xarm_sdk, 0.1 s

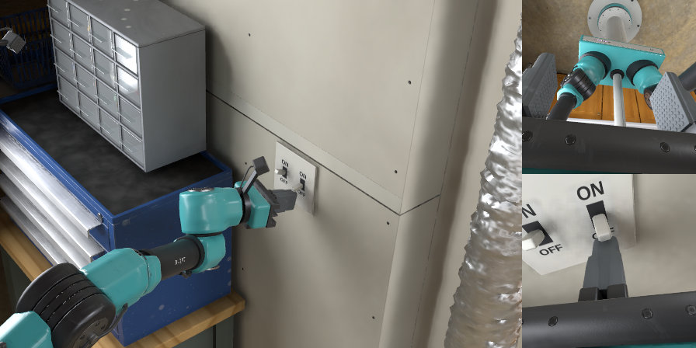R 964 -20 1124, 97 -15 -17, -15 -99 0, 0. L 427 137 1405, 0 0 -100, 0 -100 0, 94. Camera 153 -999 2025, 50 66 -55, 81 -59 3
right.set_servo_cartesian([964.4, -20.2, 1124.1, -179.5, -80.1, -9.0])
right.set_gripper_position(0)
left.set_servo_cartesian([427.4, 136.7, 1405.0, -180.0, -0.1, 0.0])
left.set_gripper_position(850)

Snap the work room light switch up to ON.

right.set_servo_cartesian([965.7, -20.6, 1137.1, -179.0, -80.3, -9.5])
left.set_servo_cartesian([427.2, 136.8, 1405.1, -180.0, -0.1, 0.1])
